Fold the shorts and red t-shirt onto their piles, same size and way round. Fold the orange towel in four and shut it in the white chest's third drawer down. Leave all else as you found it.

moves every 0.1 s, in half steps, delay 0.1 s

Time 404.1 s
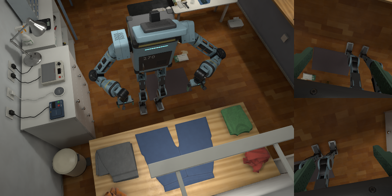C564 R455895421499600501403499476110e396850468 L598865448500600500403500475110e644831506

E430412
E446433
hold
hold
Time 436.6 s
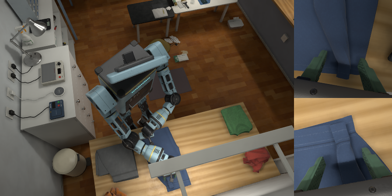C564 R543904278502593462403492475070e474845334 L498904351488599497404487475060e550844414

R493506523506500505500 L525508490
R497502507
hold
hold
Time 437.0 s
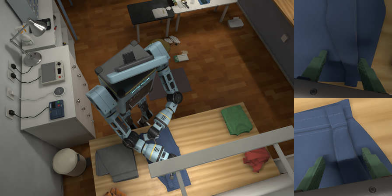C564 R542905283498594467404490475070e474846335 L503905348483598496405483476060e553844416

R496510498 L496508500
R493518497502500501500 L492516498
R488522497 L489520499
R490518498 L491518500
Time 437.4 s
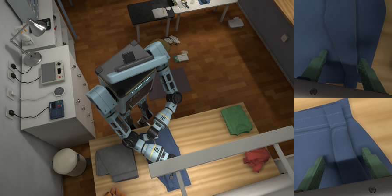C564 R541907283498595468404489475070e473846335 L503907348483599496405483475060e552845416

R494512499 L496512500
hold
hold
hold
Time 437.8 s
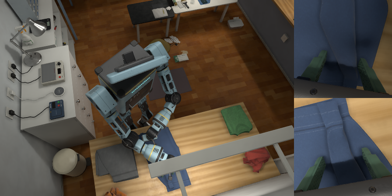C564 R539909283498595468404489475070e473847335 L501909348484599496405483475060e550846416

R496500498 L495500497
R491500496 L490500498
R486500496 L486500496
R484500497 L485500495
R484500497 L485500495499498502500
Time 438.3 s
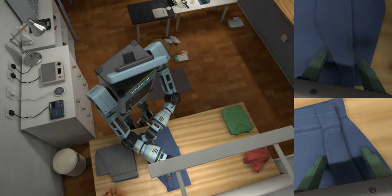C564 R538909282498595468404489475070e471848335 L500909348484599496405483476060e549846415

R486500496 L486500496
R488500497501500498500 L488500497
R488500497 L488500497
R490498498 L490496498
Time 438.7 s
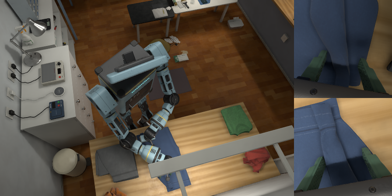C564 R535909282498595468404490475070e468850334 L497909347483598495405482475060e547846414

R495492497 L494490499
R496488498 L496486500
R496484500 L495484497
R494486499 L493484497e502488490
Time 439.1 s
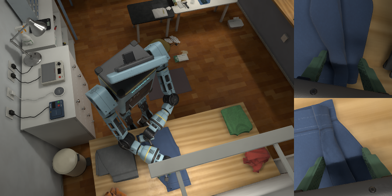C564 R533907281499595468404490475070e466850334 L495907346483598495405482475060e546845413

R492490498 L492486498
R490492498e489500490 L492490498
R493494497 L490492498502500501500
R493494497 L490494498
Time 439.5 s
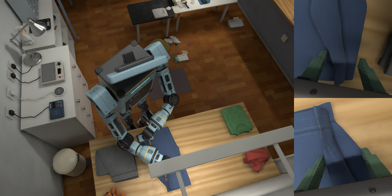C564 R532905281499595468404490475070e464851333 L493904346483598495405482475060e546844412

R494496499 L492494498
hold
hold
hold
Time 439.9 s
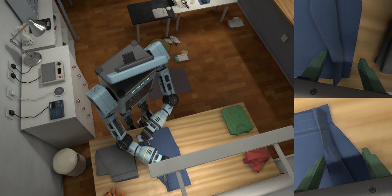C564 R530904280499595468404490475070e462851332 L492903345483598496405482475060e545843411

hold
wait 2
R487498499 L488500497498500504500
R478498496497500501500 L477498493497502507497
R470500493 L473498492497502512500
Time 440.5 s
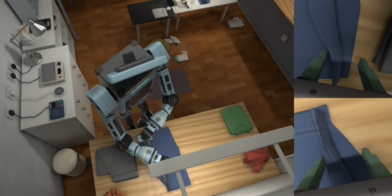C564 R529904280498595468404490475070e461851332 L490903345481598495405480475060e545843411

R475500493 L478502494495500515495
R477504493 L482506496494500517500
R480508495 L486508498496500518493
R480510495 L487508499496500518500
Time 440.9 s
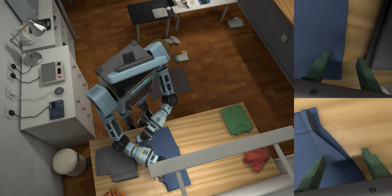C564 R523904279498594467404490475070e456853331 L486904344470595492408469476045e544846413

R478510494 L488510497495500515495
R481510493 L488510497496500514500
R486510496 L492510498497500512500
R492506498 L496506498
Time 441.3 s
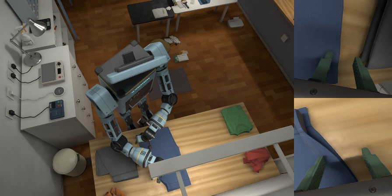C564 R519907278498594467404489475070e452855331 L483906343460591489412458477040e544849415

hold
hold
hold
R498482504503496499500 L501486503501504498500
R497466505506490496500 L505470504500508496500
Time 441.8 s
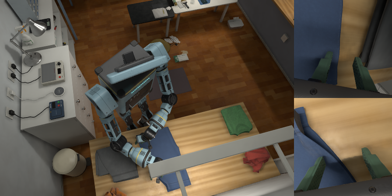C564 R519907278498594467404489475070e451855331 L483906343458590489413457478040e544850416

R495454506507486494500 L509458504497510492500
R494454508508486493500 L508458506498510490500
R493454510508484493500 L510460507499512488500
R494462513508482493500 L514464504499514488500
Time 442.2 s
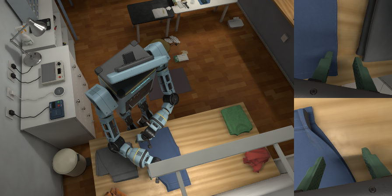C564 R518898279505596472406495466070e447855329 L484898344462592490409461484040e547847415

R494472513506478496500 L516472503497516492500
R493480514504474497497 L518480504494516493503
R493482514500472500500 L522484506494518495500
R492482516500472500497 L524482505494518495500
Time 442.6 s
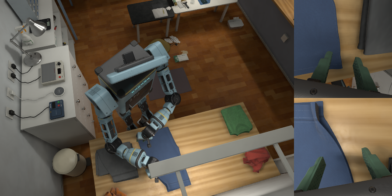C564 R516892282512597477413500451069e442855327 L488892345468594492406467495043e550843413

R491482518500470500500 L529482505494518495500
R491484518500468500500 L533482505492518494500
R491486520500468500500 L536484504492520494500
R490486522500468500500e473490487 L539484503494520495504e531478504
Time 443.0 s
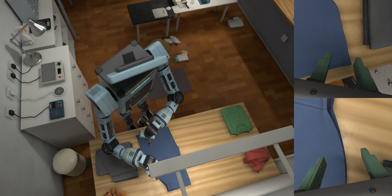C564 R515888285517597480426500433066e437854325 L494888346470595490405471510043e555840414

R490486522500466500497 L542486504494520495500
R490486522500466500500 L545486503492520494500
R490488526502466501500 L548488505493520492500
R490488526502466501500 L554488503493522492500
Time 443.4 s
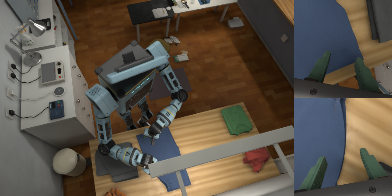C564 R513885290521597485444500417063e431852323 L503885347473596489406476526047e562836416

R490490526500466500500 L556488504494522495500
R488492525500468500496 L558490503494520495504
R489492528500468500500 L559492501492518494500
R491492529500468500500 L561492502492520494500
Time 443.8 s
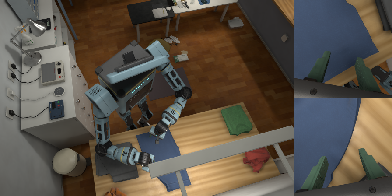C564 R510882296524597491467500406059e426851322 L515883348476596488411483541051e569833420

R492494527500470500500 L561494502494520495500
R490496526500470500500 L564494501494518495500
R489498528500470500500 L564496501494516495500
R491496529500472500497 L562496500494516495503
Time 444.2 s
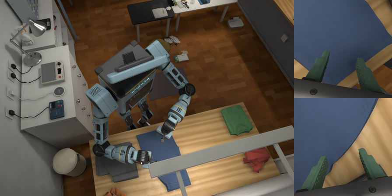C564 R508881302525597497490500401059e423850321 L528881348478596486417489555051e576830424

R492496527502474501500 L560498499494516495500
R493498523500476500500 L557498500494514495500
R493500523500478500500 L555500500495514496500
R493500523500480500500 L553500501495512496500
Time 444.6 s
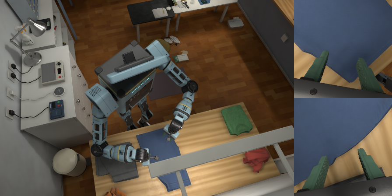C564 R506880308525597502510500400056e420849321 L541881348480596483424495564054e581827429

R493498519500482500500 L548498501495510496500
R494500517500484500500 L542498500497510496500
R497500512500490500500 L525500499
hold
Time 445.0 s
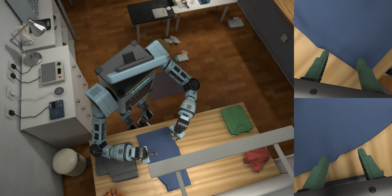C564 R505880312525597506523500403056e418849320 L551880348481597482429499571054e583826432

hold
hold
hold
R504500500 L502500501 B500500499
R507500499500498500500 L503500504 B500500497
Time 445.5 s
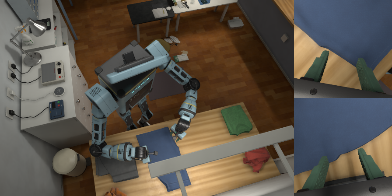C564 R505880313525597506525500403056e418849320 L552881348481597482430499571054e583826432

R509500500 L506500505500498500500 B499501495
R511500501500498500500 L508500506500496500500 B499501493
R514500504500496500500 L510500507500496500500 B499501492
R516500503 L512500508500496500500 B499501490
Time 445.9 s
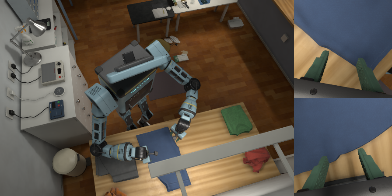C564 R505880313525597506525500403056e419849321 L552881348481597482430499571054e584826432

R519500502500496500500 L514500508500496500500 B499501488
R522500501500494500500 L515500511500496500500 B499501487
R523498501500494500500 L514500513500494500500 B498501486
R524500504500494500500 L516500513500494500500e513494516 B498502485
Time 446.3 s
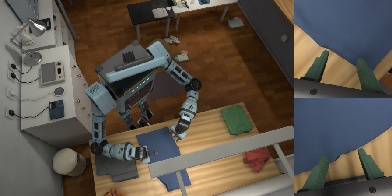C564 R505880312525597506525500403056e419849323 L553881348481597482430499572054e586826432

R526500504500494500500 L520500515500494500500 B498502483
R531500503500492500500 L522500515500492500500 B498502482
R533500504500492500500 L522500517500492500500 B497502481
R533500503500492500500 L522500516500492500500 B497502480
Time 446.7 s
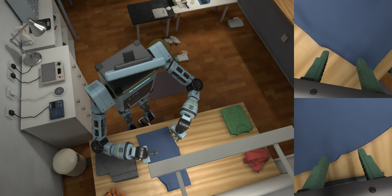C564 R505880313525597507525500403056e420849327 L553881348481597482430499571054e588825431

R534500505500492500500 L523500519500492500500 B498502479
R537498503500492500500 L525500519500492500500 B498502478
R537500503500492500500 L526502518500490500500 B497502477
R538500505500490500500 L526500520500490500500 B497502477
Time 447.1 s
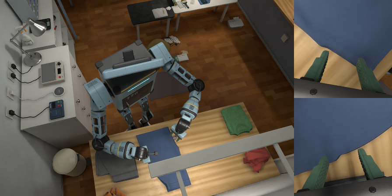C564 R505880312524597507525500403056e421849330 L553881348481597482430500571054e591825430

R538498506500490500500 L525498521500490500500 B497502476
R540498506500490500500 L526498519500490500500 B497502476
R540502503500490500500 L528502519500490500500 B497503475
R540500504500490498500 L528502520500490500500 B497503475
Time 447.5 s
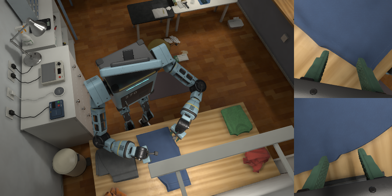C564 R505880313524597507525501403056e422847335 L552881348481597482430500571054e594825428

R542498506498490498500 L528500522500492500500 B497502475
R540500505498490500500 L529500521500492500500 B497502476
R538500504500492500500 L527500520500490500500 B497502476
R540500505500492500500 L528500520500490500500 B497503476
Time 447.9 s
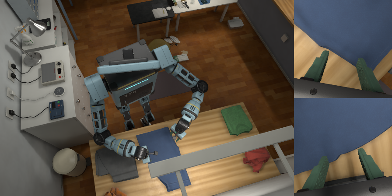C564 R505880313525597507525500403056e423846340 L552881348481597482430500572054e597824427

R540500505500490500500 L526500519500490500500 B498503476
R540500504500490500500 L526500519500490500500 B498502476
R538500503500490500500 L525500518500492500500e516490523 B497502477
R534500502500492500500 L525500518500492500500 B497502478
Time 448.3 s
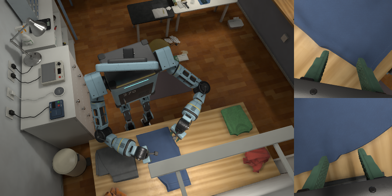C564 R505880312525597507525501403056e425844344 L552881348481597482430500571054e600824425

R534500506500492500500 L523500519500492500500 B497502479
R534498505500492500500 L524500517500492500500 B498502480
R530500502500492500500 L522500514500492500500 B498502481
R530500502500494500500 L520500514500492500500 B498502482
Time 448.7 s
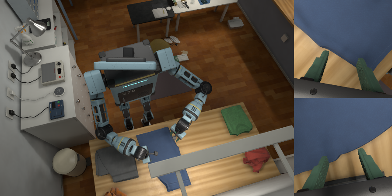C564 R505880313525597507525501403056e427842348 L552881348481597482430500572054e603822423

R528500504500494500500 L518500514502494500500 B498502484
R524498503498494500500 L516500514500494500500 B498501485
R522500503500494500500 L516500511500494500500 B498501486
R520500501500496500500 L515500509500496500500 B498501487
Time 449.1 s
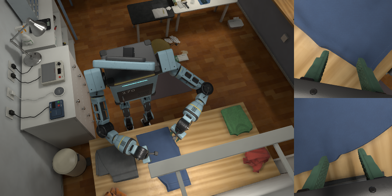C564 R505880313525597507525500403056e428840351 L552881348481597482430500571054e605822422

R518500501500496500500 L513500509500496500500 B499501489
R516500503500496500500 L511500509500496500500 B499501490
R512502501500496500500 L508500505 B499501492
R510500501 L506500503500498500500 B499501493
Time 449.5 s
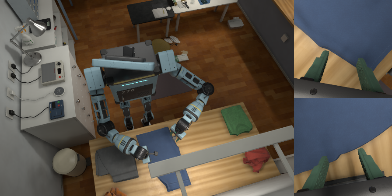C564 R505880313524597507524501403056e429838353 L552881348481597482430500572054e606821421

R508498501 L504500504 B500501495
L504500504500498500500
R502502500
hold
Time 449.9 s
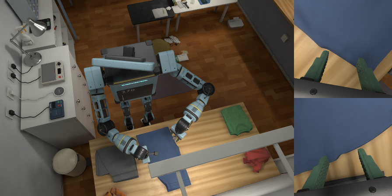C564 R505880312525597507524501403056e430838354 L552881348481597482430500572054e607821420

R500500500
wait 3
E506500
E526501
E554503
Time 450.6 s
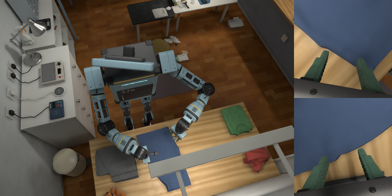C564 R505880312525597507524501403056e430838354 L552881348481597482430500572054e607821420

E574505
E573505
E551503
hold
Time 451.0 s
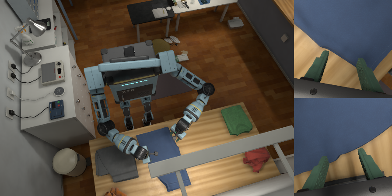C564 R505880312525597507524500403056e430838354 L552881348481597482430500572054e607821420

hold
hold
hold
hold
hold
